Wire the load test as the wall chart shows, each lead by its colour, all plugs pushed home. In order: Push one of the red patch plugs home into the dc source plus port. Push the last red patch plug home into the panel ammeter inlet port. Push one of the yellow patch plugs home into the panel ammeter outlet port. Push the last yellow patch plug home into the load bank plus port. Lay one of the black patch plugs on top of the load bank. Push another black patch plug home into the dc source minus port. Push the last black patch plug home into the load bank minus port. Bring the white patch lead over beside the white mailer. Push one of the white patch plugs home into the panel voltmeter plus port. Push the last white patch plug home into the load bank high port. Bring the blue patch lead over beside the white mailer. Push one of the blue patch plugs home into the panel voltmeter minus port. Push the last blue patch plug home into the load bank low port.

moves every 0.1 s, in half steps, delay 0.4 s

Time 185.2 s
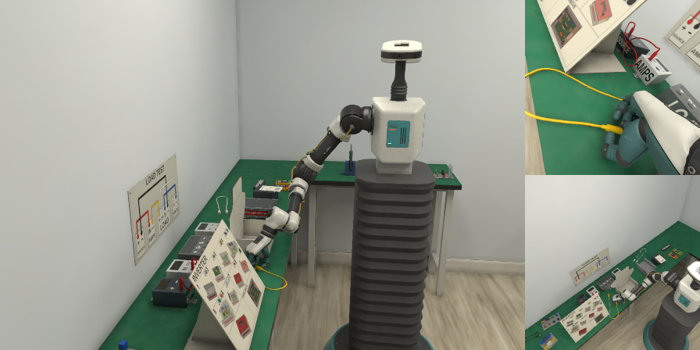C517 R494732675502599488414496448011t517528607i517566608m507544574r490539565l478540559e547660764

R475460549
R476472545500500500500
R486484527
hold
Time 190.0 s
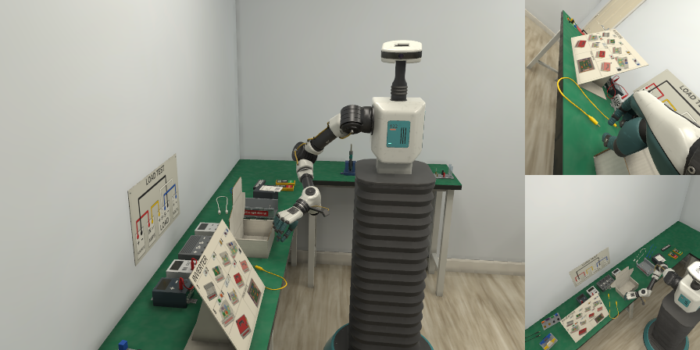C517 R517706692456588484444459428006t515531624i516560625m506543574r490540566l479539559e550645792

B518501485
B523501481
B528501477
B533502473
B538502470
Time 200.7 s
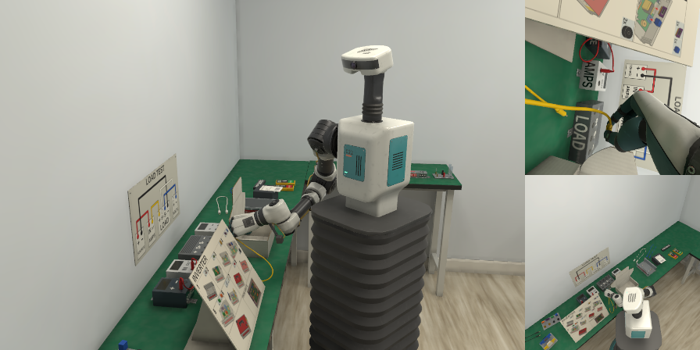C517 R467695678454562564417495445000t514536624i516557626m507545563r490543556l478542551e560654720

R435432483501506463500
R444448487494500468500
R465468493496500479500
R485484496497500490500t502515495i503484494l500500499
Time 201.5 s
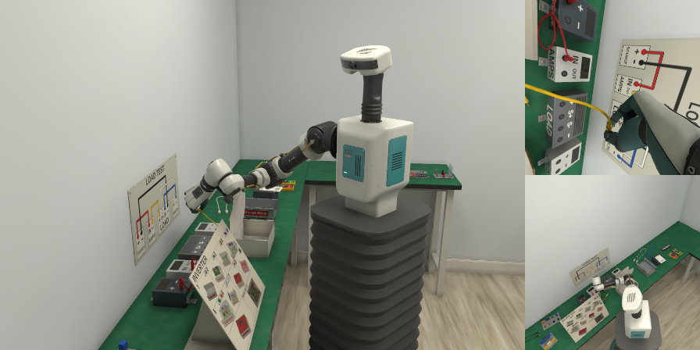C517 R439668677496568573414535462000t514536624i516557626m507545563r490543556l478542551e509645710

B500501502
Rm500500501 B499504512
B497510530
B495515546
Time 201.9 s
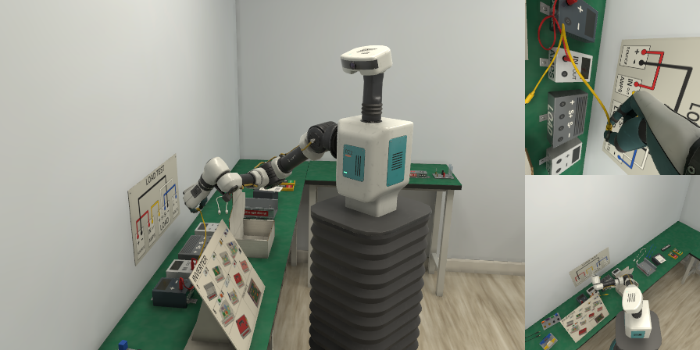C517 R438667677497569572415537462000t514536624i516557626m507545563r490543556l478542550e508644710

B494518553
B495518551
B496514541
B498507523
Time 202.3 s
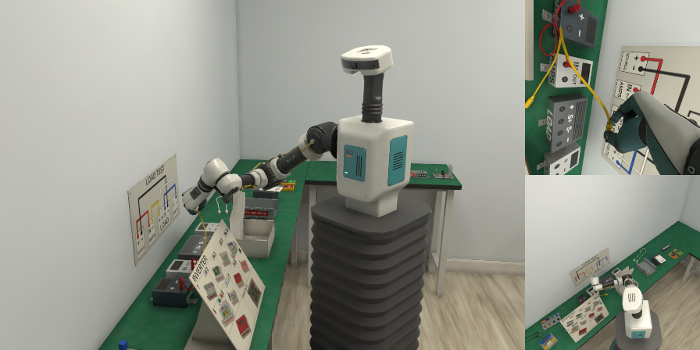C517 R437668670495569572417537458001t514535624i516557626m507545563r490543556l478542551e507644706

hold
hold
hold
hold
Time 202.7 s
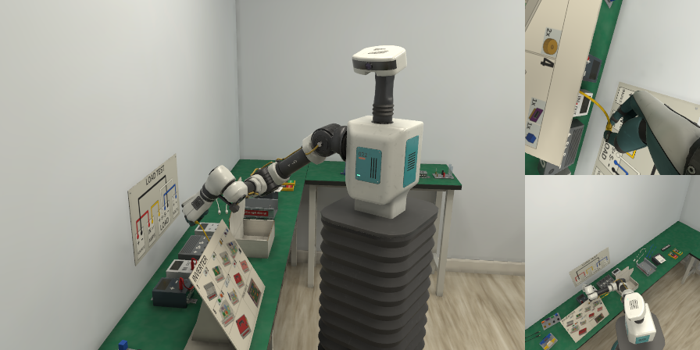C517 R441667643484569571424537447001t514536624i516557626m507545564r490543556l478542551e503645689

hold
hold
hold
hold
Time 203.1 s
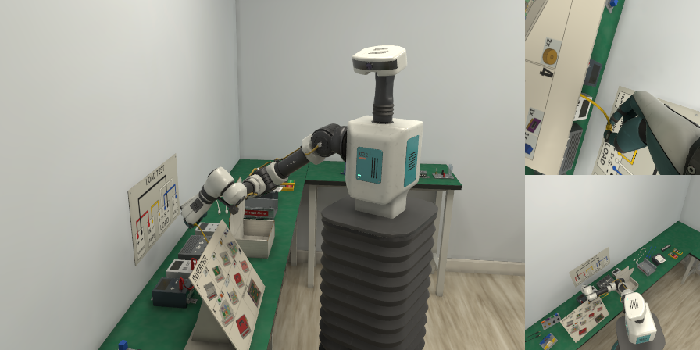C517 R439668642483569571425537446001t514536624i516557626m507545564r490543556l478542551e502644688

R496500499498500499500
R480514500495498491500
R459530504489496481500t500509498r500499500
R439550511478492470500
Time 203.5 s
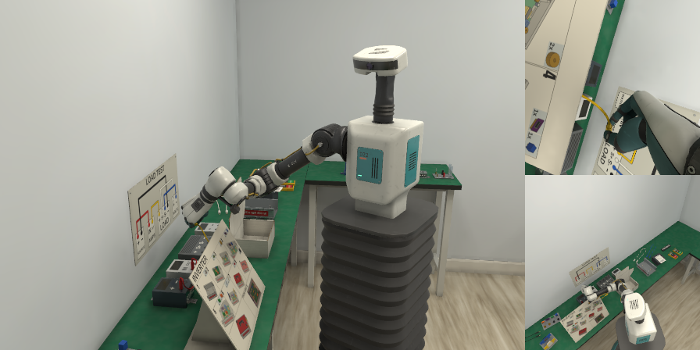C517 R440667642483569571424537446001t514536624i516557626m507545564r490543556l478542551e502645688

R427562522468490463500t501512497i502488496
R433564534459490461500t501513495i502487495m500500499
R445562541454492462500t502516494i503484494r500501500
R463552545452494468500t502517494i503482493
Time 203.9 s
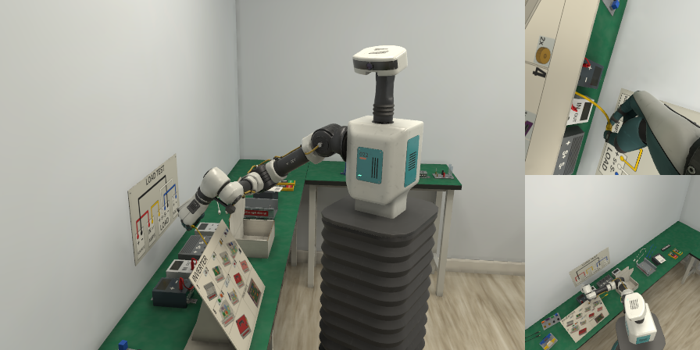C517 R436671642487572568428540443001t514535624i516557626m507545564r490543556l478542551e500640690

R476548547448496473500t503518494
R491542551448500475500r500500499
R505540552448502475500l500500499
R519534547450502477500
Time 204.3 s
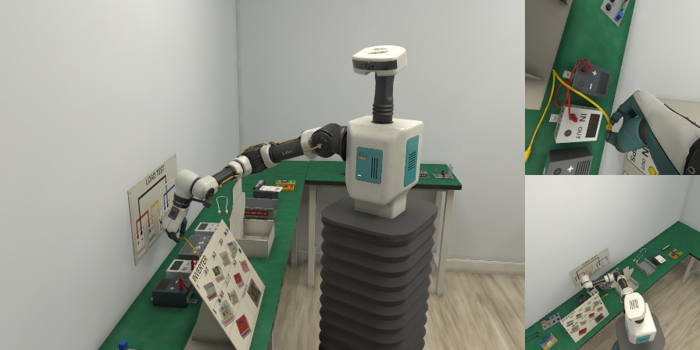C517 R423685648505588547443541429000t513536624i516557626m507545563r490543556l478542551e494623695

R531528542453502476500
R537520534454500477500
R539512522462500481500
R534506511471500485500t503515495i503483494
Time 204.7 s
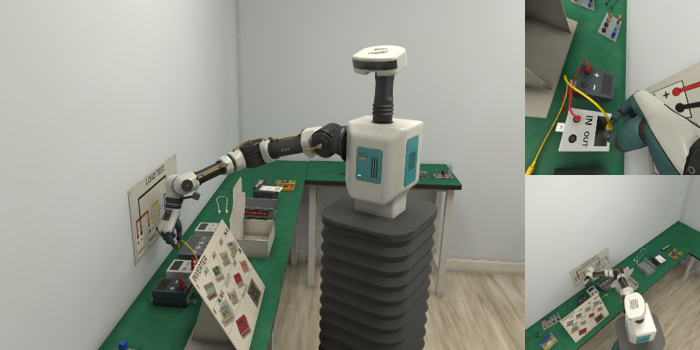C517 R421695658523596514450524417000t513537624i516557626m507545563r490543556l478542551e493619696

R522498504t502510497i502488496
Rt502508498i502491497
R508494499l500500501
R507494498500500500500i501491497r500500501
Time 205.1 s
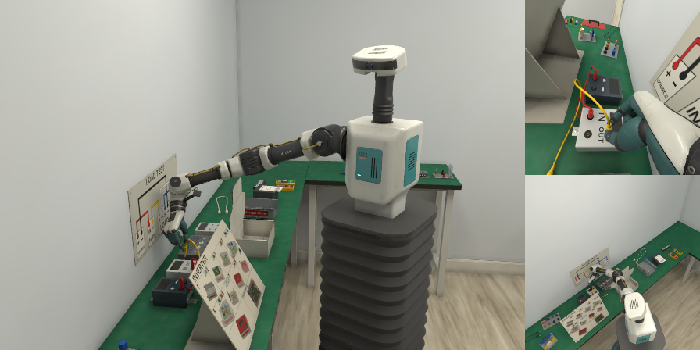C517 R427701664537591483451504413000t513537624i516557626m507545563r490543556l478542550e492626691

Rm500500501
hold
hold
hold
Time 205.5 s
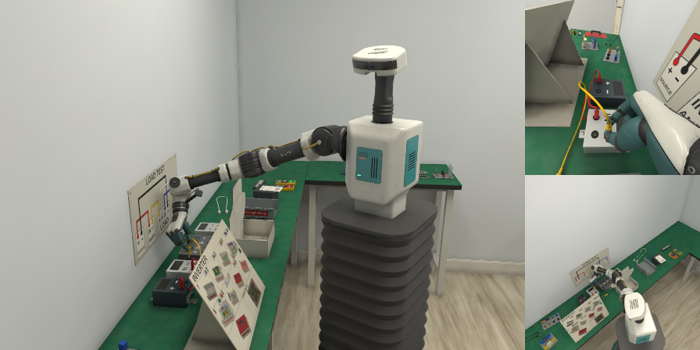C517 R429701665540589478451500413001t514536624i516557626m507545563r490543556l478542550e492627689

R515498491500500497500
R524502488498500496500
R528504486496500495500
R528506486496500495500
R525508487496500495500
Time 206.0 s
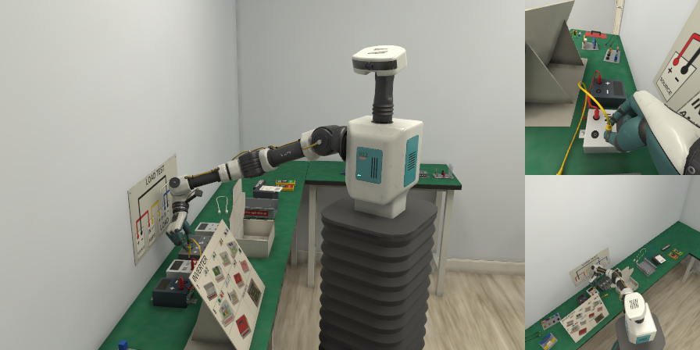C517 R429701665540589478452500413001t514535624i516557626m507545564r490543557l478542551e492628689

R520510490498500496500
R512506494
hold
R505496496
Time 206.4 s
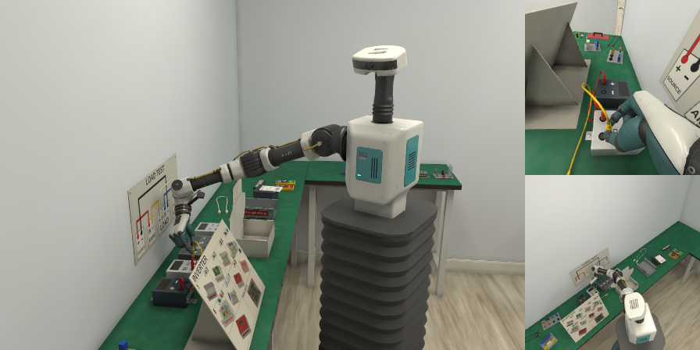C517 R433703662544587476452500412001t514535624i516557626m507545564r490543557l478542551e494628692

hold
hold
hold
hold
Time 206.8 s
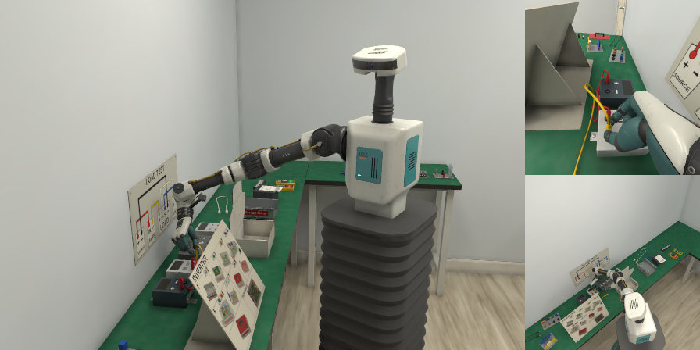C517 R435705661545586475452500412001t514535624i516557626m507545564r490543557l478542551e494629692

R508492499
R510492497
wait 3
R501496498t502510496
R499496502
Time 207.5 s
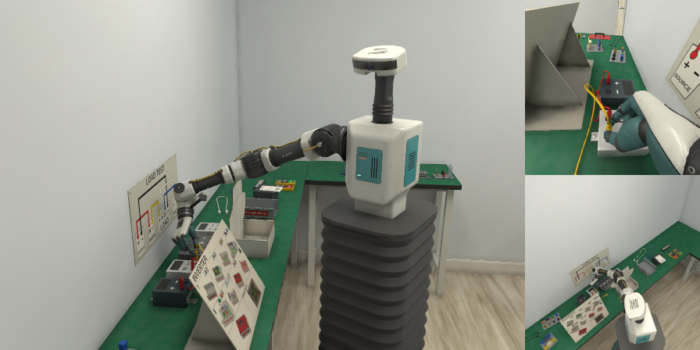C517 R436705661545586475452500412001t514535624i516557626m507545564r490543557l478542551e495628693

R500498500
R502500497
R504502498
R504500498
R506500499
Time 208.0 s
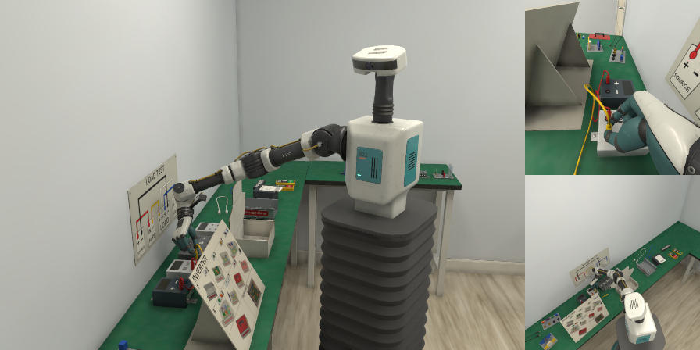C517 R435705662545586475452500413000t514536624i516558626m507545564r490543557l478542551e494629692

R507500498
R507500498
R505494496t501511497i502488496m500500499r500500499
hold
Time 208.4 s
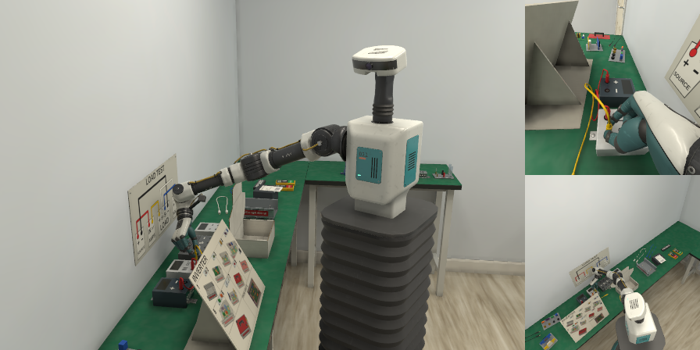C517 R435706662545586475452500413000t514536624i516558626m507545564r490543557l478542551e494630690

Rt501512497
hold
hold
hold
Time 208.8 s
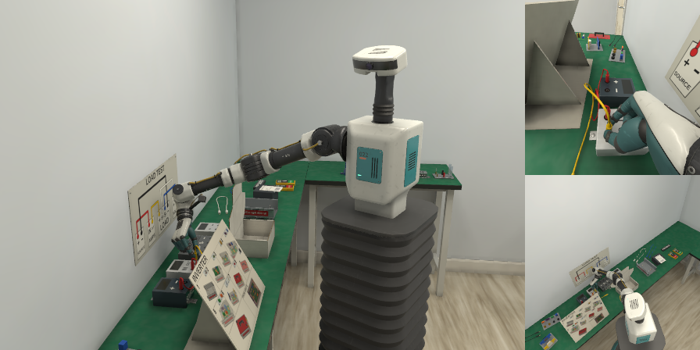C517 R435706662545586475452500412000t515536624i516558626m507545564r490543557l478542551e494631690

R506490499t501509497i502490497l501500499
R506484499
hold
hold
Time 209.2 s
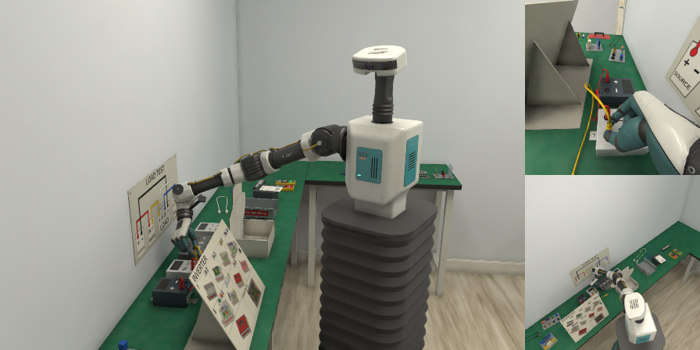C517 R435706662545586475452500412000t514536624i516558626m507545563r490543556l478542551e494630690

hold
hold
hold
R505494496497500500500
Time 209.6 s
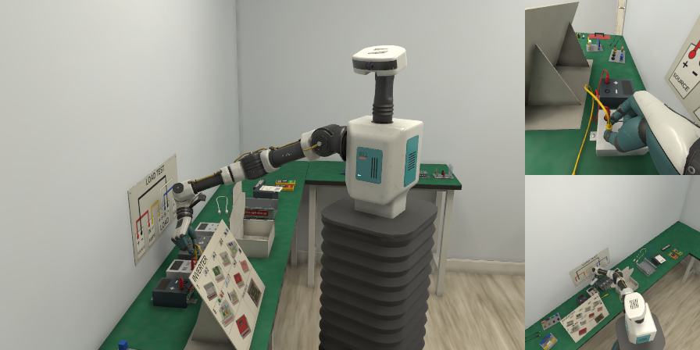C517 R435705662545586475452500412000t514536624i516558626m507545563r490543556l478542551e494629691

R507496498495500504500
R508498499495500504500
R508498499496500502500
R505500496
R505500496
R505500496
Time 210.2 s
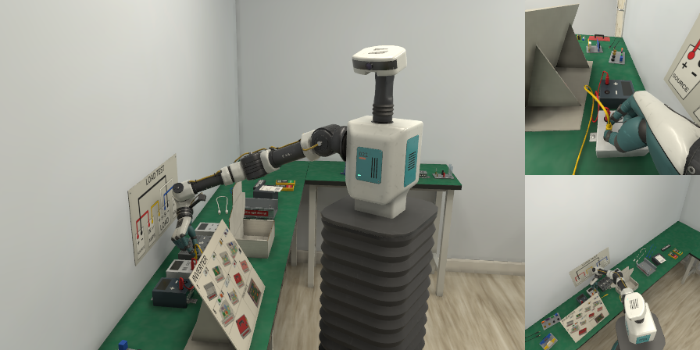C517 R435705661545585473452498412000t514536624i516558626m507545563r490543556l478542550e494629691

R505498496
R505500496
R507500498
R507500498
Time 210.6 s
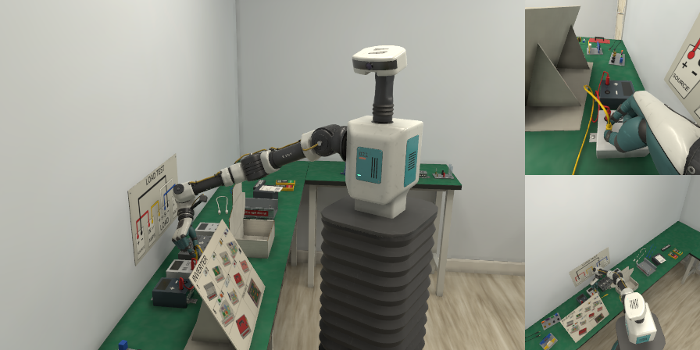C517 R435706662544585472452496412000t514536624i516558626m507545563r490543556l478542550e494630690

R506500499
R504502498
R505494496t501510497i501488496
Rt501511496i501487495
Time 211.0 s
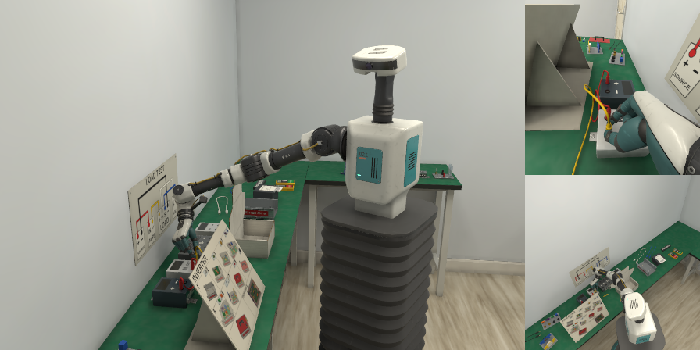C517 R435707662544585472452496412000t514536624i516558626m507545563r490543556l478542550e494631689

hold
Ri502487496
Rt502512496i502488496
hold
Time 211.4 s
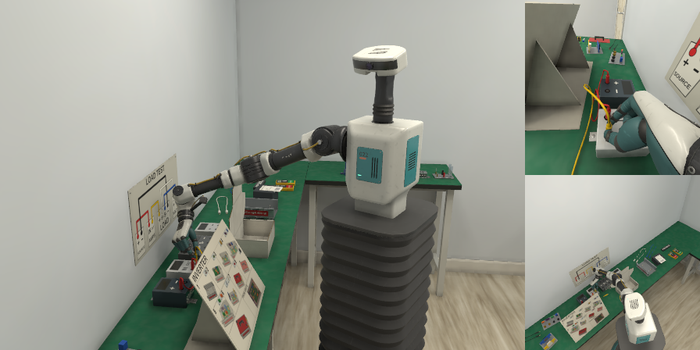C517 R435707661544585472452496413000t514537624i516558626m507545563r490543556l478542550e494632688

Rt502509498i502490497
R505496496
R505500496
R507502498
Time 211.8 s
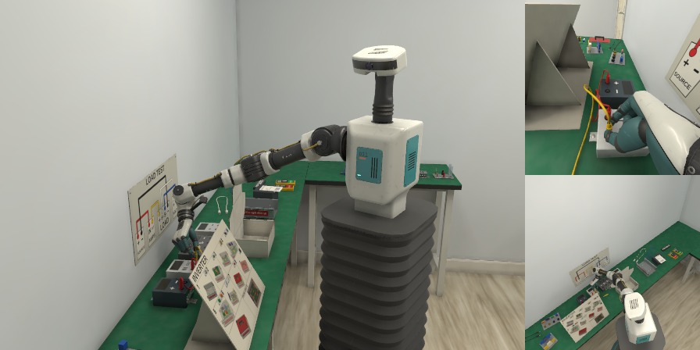C517 R435707662544585472452496412000t514536624i516558626m507545563r490543556l478542550e494631689

R507502498499500502500t500510497
R506504499t500512496i501487496
R507504498t501514495i502485495
R507504498t501515495i503483494
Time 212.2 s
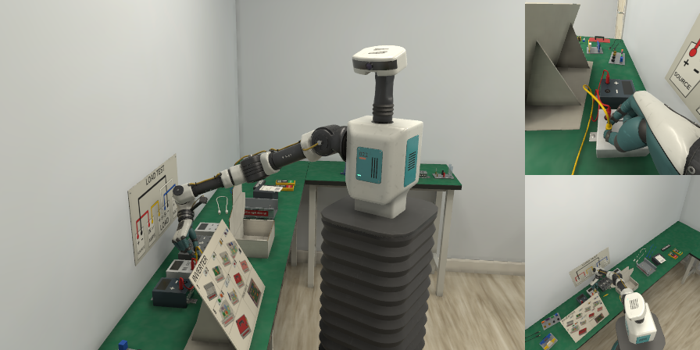C517 R435707661544585472452496412000t515536624i516558626m507545563r490543556l478542550e494632688

Rt501517494i503481493
Rt502518493i503480491
hold
Rt502518493i503480492
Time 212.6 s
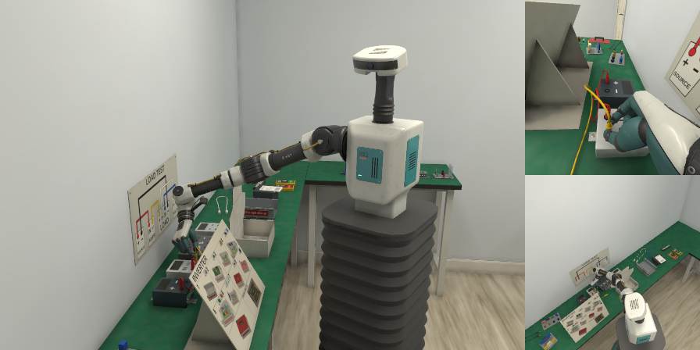C517 R435708662543585471452495413000t515537624i516558626m507545563r490543556l478542550e493632687

Rt501515494i500483493
Rt502518493i501481492
Ri504480492
R507500498
